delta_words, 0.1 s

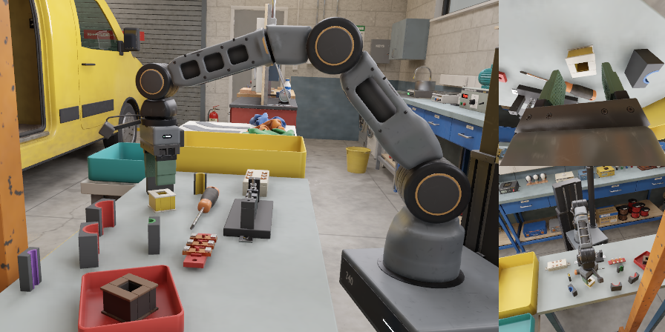R -175 225 875, 1 100 0, -49 0 87, 60. Base. Camera 298, 1 22 97, 100 -4 0

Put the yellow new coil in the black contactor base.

R right 2 down 20 away 1 tipaway 0 open 14
